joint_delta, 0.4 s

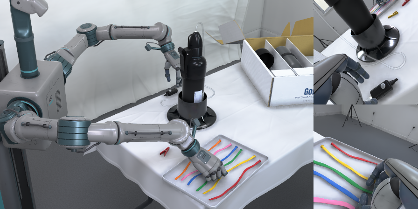R joints 113 30 53 77 69 51 -99, 725 -137 2, 16 37 -91, 86 -51 -6, 4, tips 18 31 104, 18 64 105, 6 37 87, -9 31 78, -18 32 70. L joints 139 83 47 92 -41 -77 -12, 527 394 58, -2 -3 -100, -78 62 0, 43, tips 15 -18 122, 21 -77 123, 4 -77 123, -12 -78 120, -27 -80 107. Torso joints 567. Camera 694 -1348 1007, -12 85 -52, 99 14 1

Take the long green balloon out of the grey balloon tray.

R499500500499500500500496t500505500i501494499m500500500r500500500l500500500 L500500500500500500500501t500500500m500500500r500500500l500500500
